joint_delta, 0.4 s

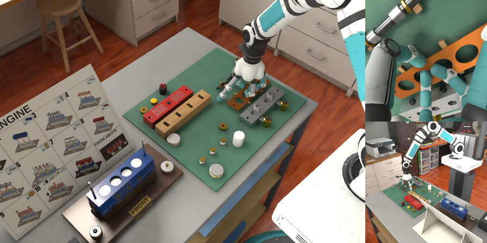R joints 19 46 100 0 34 155, 572 -175 15, 0 0 -100, -100 -10 0, 14, tips 0 -15 132, 106 -35 135, 9 12 133, -9 12 133, -106 -35 135. Torso joints 757. Base. Camera 43 588 951, 47 -41 -78, -65 -76 1

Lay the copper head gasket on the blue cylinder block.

R499486506500508502486t500503498i492503505m497497498r503497498l506502504 B500500500
